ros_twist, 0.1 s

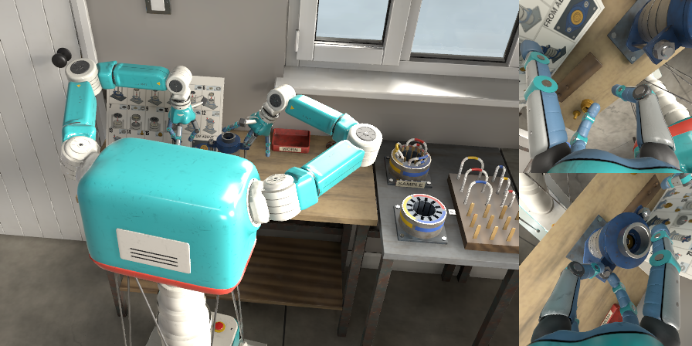R 429 -84 179, -4 50 -86, 99 10 1, 11, tips 0 -12 122, 80 0 120, 0 12 123, -82 0 119. L 396 118 180, -1 0 -100, 16 -99 0, 28, tips 0 21 123, 94 0 110, 0 -21 123, -96 0 109. Camera -933 -469 1247, 74 18 -65, 25 -97 2

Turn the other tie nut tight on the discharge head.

right_twist: {linear: {x: 0.000, y: 0.000, z: 0.000}, angular: {x: 0.00, y: 0.03, z: -0.35}}
right_gripper: {position: 0.000}
right_thumb: {thumb_x: 0.000, thumb_y: 0.000, thumb_z: 0.000}
right_index: {index_x: 0.000, index_y: 0.000, index_z: 0.000}
right_middle: {middle_x: 0.000, middle_y: 0.000, middle_z: 0.000}
right_ring: {ring_x: 0.000, ring_y: 0.000, ring_z: 0.000}
left_twist: {linear: {x: 0.000, y: 0.000, z: 0.000}, angular: {x: 0.00, y: 0.00, z: 0.00}}
left_gripper: {position: 0.028}
left_thumb: {thumb_x: 0.000, thumb_y: 0.000, thumb_z: 0.000}
left_index: {index_x: 0.000, index_y: 0.000, index_z: 0.000}
left_middle: {middle_x: 0.000, middle_y: 0.000, middle_z: 0.000}
left_ring: {ring_x: 0.000, ring_y: 0.000, ring_z: 0.000}
